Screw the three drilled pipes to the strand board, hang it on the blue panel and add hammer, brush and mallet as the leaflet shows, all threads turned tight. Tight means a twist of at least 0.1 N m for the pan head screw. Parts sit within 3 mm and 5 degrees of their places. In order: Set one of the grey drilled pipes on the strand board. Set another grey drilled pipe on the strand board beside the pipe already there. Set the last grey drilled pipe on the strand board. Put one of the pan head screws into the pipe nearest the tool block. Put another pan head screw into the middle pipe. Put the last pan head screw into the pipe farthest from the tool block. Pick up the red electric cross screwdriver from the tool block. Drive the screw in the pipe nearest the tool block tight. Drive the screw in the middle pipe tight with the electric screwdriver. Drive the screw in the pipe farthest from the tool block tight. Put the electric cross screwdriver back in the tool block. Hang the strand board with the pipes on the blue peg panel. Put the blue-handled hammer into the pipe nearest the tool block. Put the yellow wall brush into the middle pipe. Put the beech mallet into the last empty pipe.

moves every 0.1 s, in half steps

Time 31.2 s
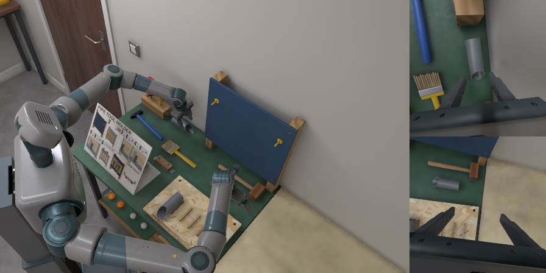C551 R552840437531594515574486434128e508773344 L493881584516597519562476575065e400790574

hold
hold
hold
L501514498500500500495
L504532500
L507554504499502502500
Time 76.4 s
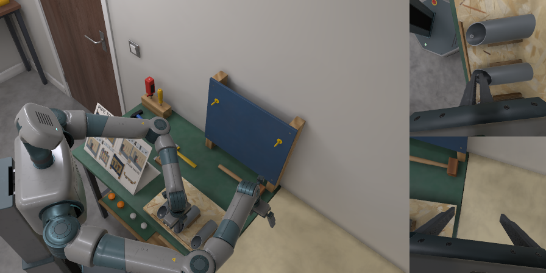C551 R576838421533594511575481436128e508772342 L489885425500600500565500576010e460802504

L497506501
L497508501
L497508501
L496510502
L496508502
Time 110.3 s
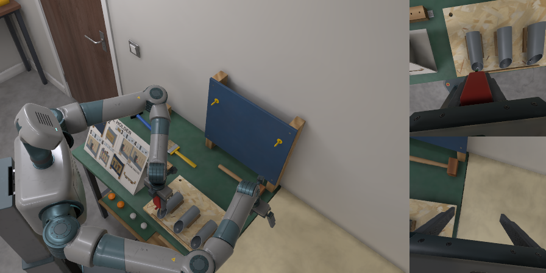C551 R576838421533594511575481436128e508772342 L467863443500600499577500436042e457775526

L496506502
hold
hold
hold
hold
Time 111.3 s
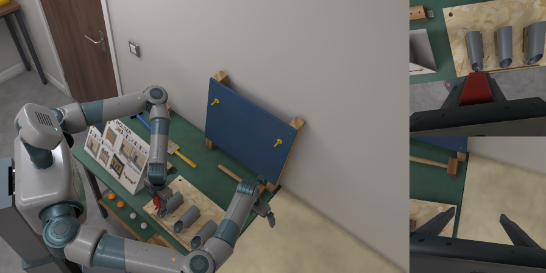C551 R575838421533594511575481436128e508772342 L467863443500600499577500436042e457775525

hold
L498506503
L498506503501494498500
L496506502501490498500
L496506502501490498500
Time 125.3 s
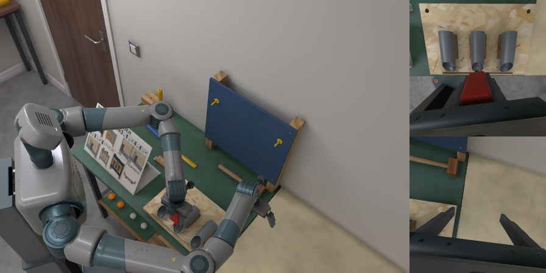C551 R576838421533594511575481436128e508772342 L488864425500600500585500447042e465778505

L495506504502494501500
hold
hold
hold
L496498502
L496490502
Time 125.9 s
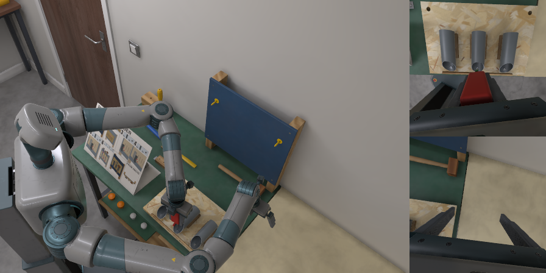C551 R576838421533594511575481436128e508772342 L488864425500600500586500449042e465778505

L496484502
L496476502
L496468502
L496462500501502498500
L497464501501508498500
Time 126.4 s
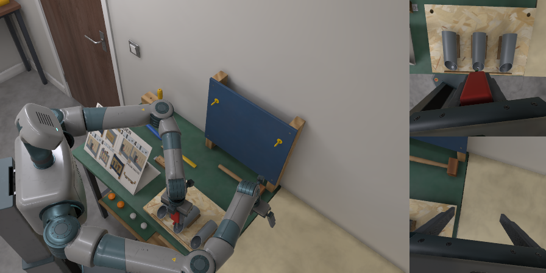C551 R576838421533594511575481436128e508772342 L488860425500600501586501449042e465775505

L499466497500516500500
L512468489500524500500
L529470473500526500500
L553476453500520500500
L571486435
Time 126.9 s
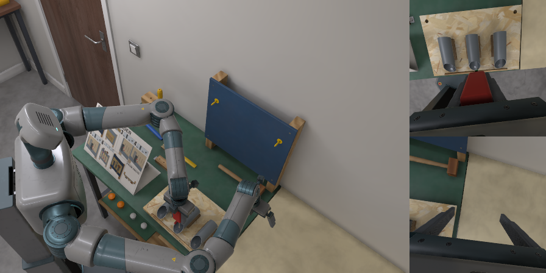C551 R576838421533594510575481436128e508772342 L491855422499600501578501438042e467772501

L583492427
L583498427499502497500
L568510439
L551524456
L528532477
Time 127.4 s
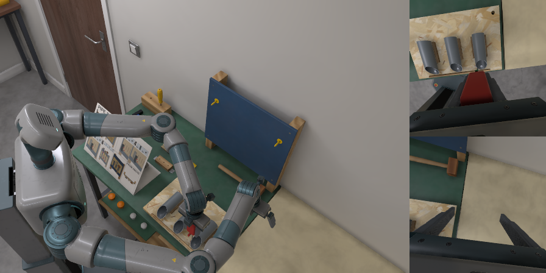C551 R576838421532594511575481436128e508772342 L506856408499600501577502436042e469774483

L512532491
L501524498
hold
hold
hold
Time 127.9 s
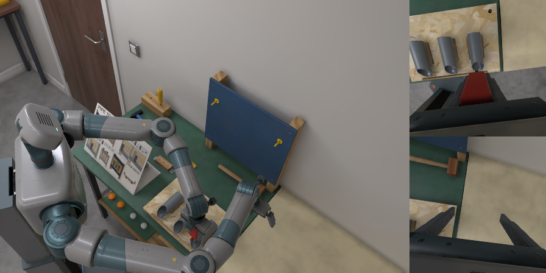C551 R576838421533594511575481436128e508772342 L508861407500600501577500436042e469777481

L497496501
hold
hold
L500494500
L500494500497500501500
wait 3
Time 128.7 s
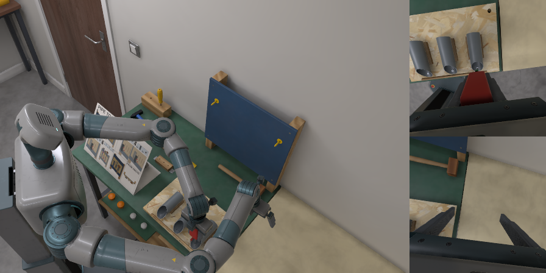C551 R576838421533594511575481436128e508772342 L509860407500600500577500436042e469777481

hold
L496500500
L496504500
hold
L497504501
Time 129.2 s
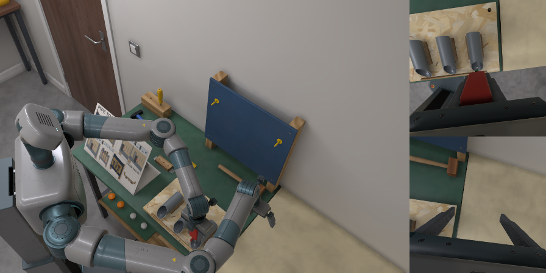C551 R576838421533594511575481436128e508772342 L509861407500600500577500436042e469778481

hold
L496502502
L496502502
L496504502
L497504501
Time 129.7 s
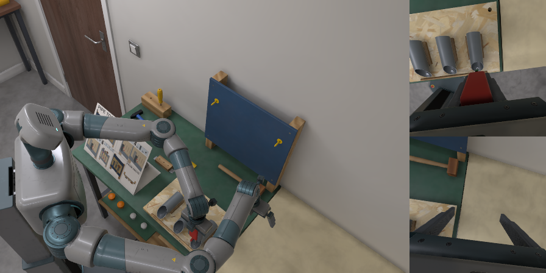C551 R575838421533594511575481436128e508772342 L509862407500600500577500436042e469778481

hold
L497506501
hold
hold
hold
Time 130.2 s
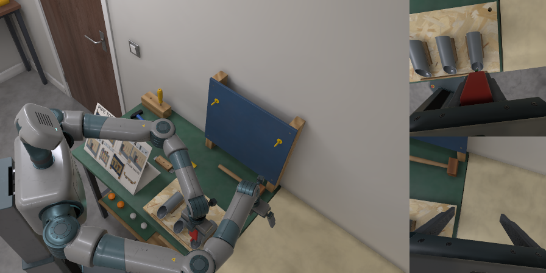C551 R575838421533594511575481436128e508772342 L509862407500600500577500436042e469778481

hold
L497506501
hold
hold
hold
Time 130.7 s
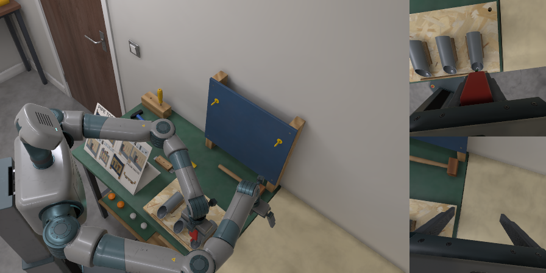C551 R575838421533594511575481436128e508772342 L509862407499600500577500436042e469779481

L497506501
hold
hold
L497506501
hold
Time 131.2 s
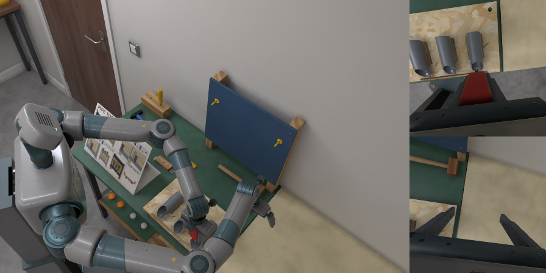C551 R575838421533594511575481436128e508772342 L509862407499600500577501436042e469779480

hold
hold
L497506501
hold
hold
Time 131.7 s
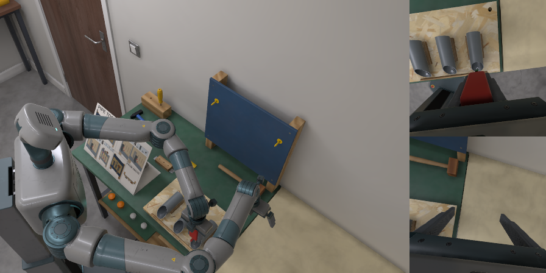C551 R575838421533594511575481436128e508772342 L509863407499600500577501436042e469779480

L497506501
hold
hold
L497506501
hold
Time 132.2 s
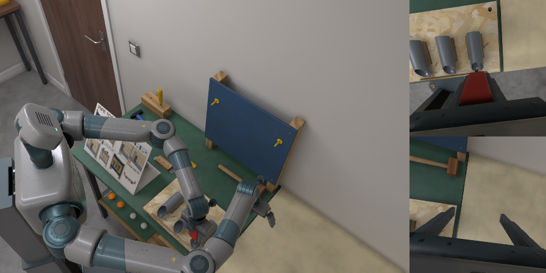C551 R575838421533594511575481436128e508772342 L509863407499600500577501436042e469779480

hold
hold
L497506501
hold
hold
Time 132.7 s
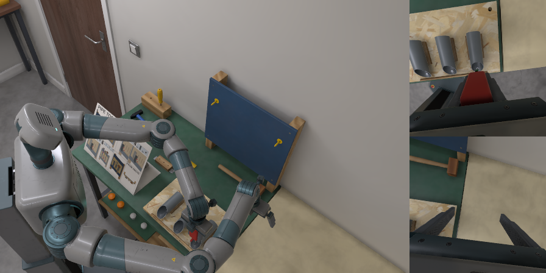C551 R575838421533594511575481436128e508772342 L509863407499600500577501436042e469779480

L497506501
hold
hold
hold
L497506501
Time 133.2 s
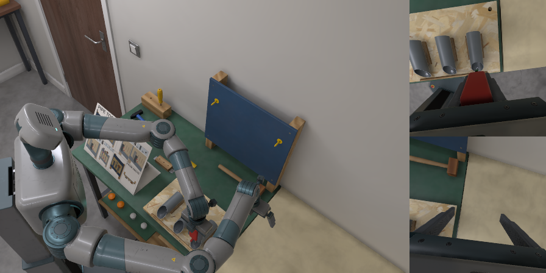C551 R575838421533594511575481436128e508772342 L509863407499600500577501436042e469779480

hold
hold
L497506501498496499500
L497506501498490499500
hold
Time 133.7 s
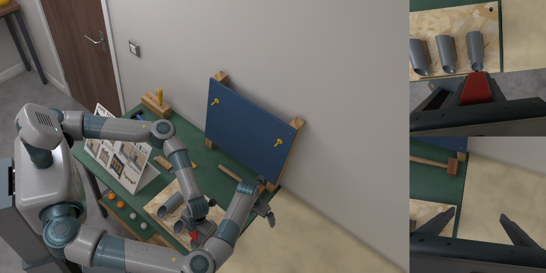C551 R575838421533594511575481436128e508772342 L509863407500600500579501438042e469779480

hold
hold
hold
L497506501
hold
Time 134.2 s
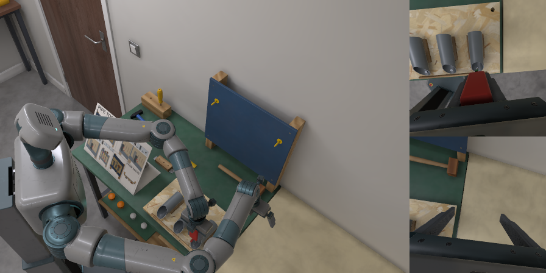C551 R575838421533594511575481436128e508772342 L509863407500600500580501440042e469779480

hold
hold
hold
hold
hold
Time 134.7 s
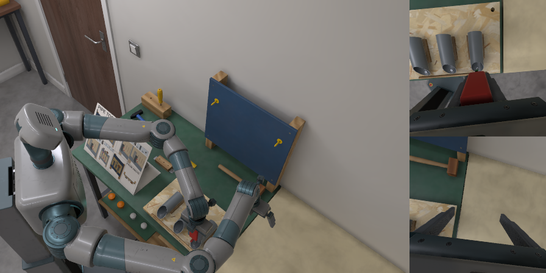C551 R575838421533594511575481436128e508772342 L509863407500600500580501440042e469779480

hold
hold
L497506501
hold
hold
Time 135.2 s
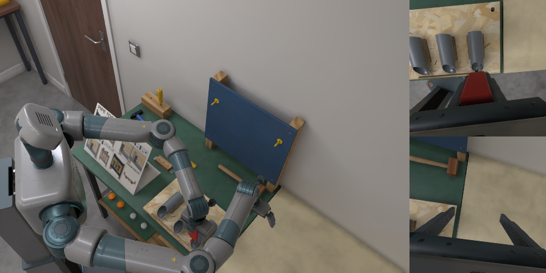C551 R576838421533594511575481436128e508772342 L509864407500600500580501440042e469779480

L497504501498496499500
L497504501498492499500
L499504502498488499500
hold
L497506501
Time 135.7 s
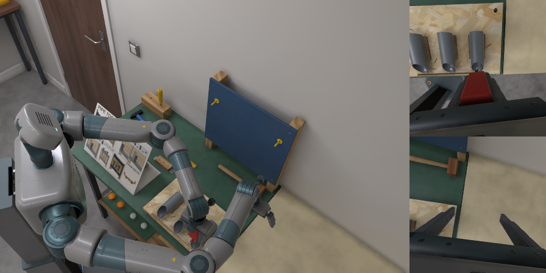C551 R575838421533594511575481436128e508772342 L509864407500600500583500444042e469780480

hold
hold
hold
hold
hold
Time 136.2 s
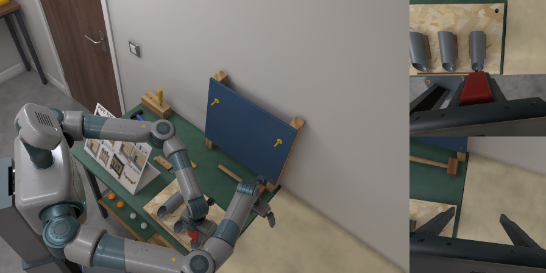C551 R575838421533594511575481436128e508772342 L509864407500600500584500446042e469780480

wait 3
L497504501
hold
L497506501
hold
hold
L497504501
hold
L497506501498498499500
L497506501498494499500
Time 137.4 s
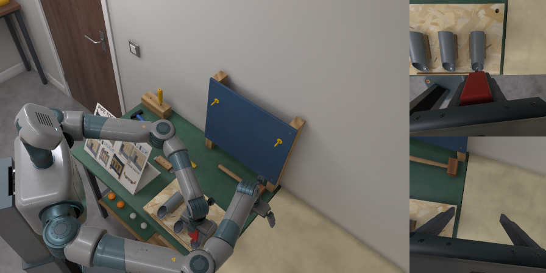C551 R575838421533594511575481436128e508772342 L509864407500600500584500446042e469780480

L497506501498492499500
hold
hold
hold
hold
L499498502
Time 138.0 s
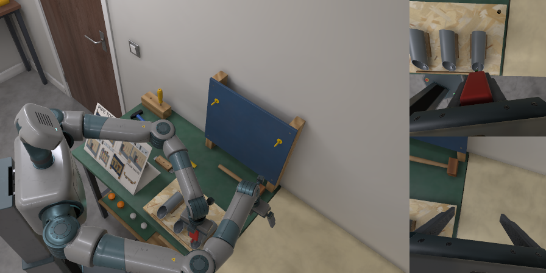C551 R575838421533594511575481436128e508772342 L509864407500600500586500449042e469780480

L498490503
L498482503
L497474501
L497466501
L494462501
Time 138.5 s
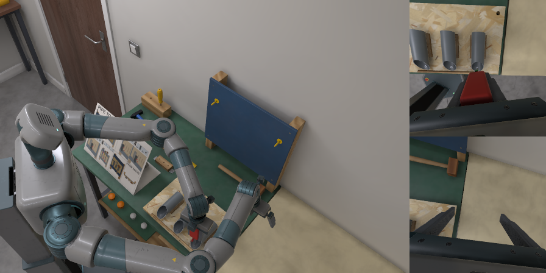C551 R576838421532594511575481436128e508772342 L509861407500600499586500449042e469778482

L496452502
L496442507
L489432526
L477430552502502501500
L465442587
